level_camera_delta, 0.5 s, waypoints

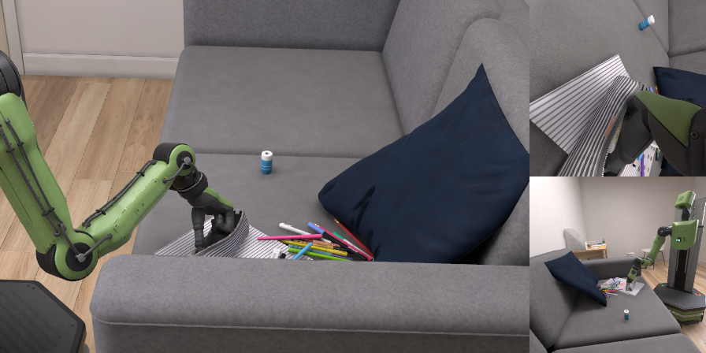R -71 1040 1372, 18 83 -53, 59 34 73, 55, tips 15 -1 125, 15 93 126, 6 45 63, -10 43 56. Camera 1539, 2 53 85, 100 -3 0

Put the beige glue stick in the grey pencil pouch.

R500500500500500500511t500493499i501509499m500499511r500497510
